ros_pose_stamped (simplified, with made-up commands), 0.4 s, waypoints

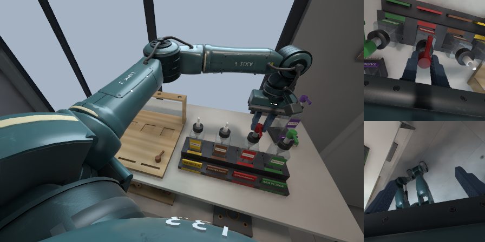R 339 -351 1151, 0 0 -100, -34 -94 0, 110. L 520 74 1021, 0 0 -100, -39 92 0, 23. Base. Head 39 40. Camera 95 54 1338, 59 48 -65, 64 -77 0
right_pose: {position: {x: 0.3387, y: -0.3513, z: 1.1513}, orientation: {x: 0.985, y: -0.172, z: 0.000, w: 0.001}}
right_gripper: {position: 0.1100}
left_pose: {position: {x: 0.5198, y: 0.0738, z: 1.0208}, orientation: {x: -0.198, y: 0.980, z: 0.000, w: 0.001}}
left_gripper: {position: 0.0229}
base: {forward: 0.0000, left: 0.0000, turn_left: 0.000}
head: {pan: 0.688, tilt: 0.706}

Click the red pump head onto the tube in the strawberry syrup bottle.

right_pose: {position: {x: 0.3387, y: -0.3513, z: 1.1509}, orientation: {x: 0.985, y: -0.172, z: 0.000, w: 0.001}}
left_pose: {position: {x: 0.5201, y: 0.0738, z: 1.0179}, orientation: {x: -0.198, y: 0.980, z: 0.001, w: 0.000}}
left_gripper: {position: 0.0000}
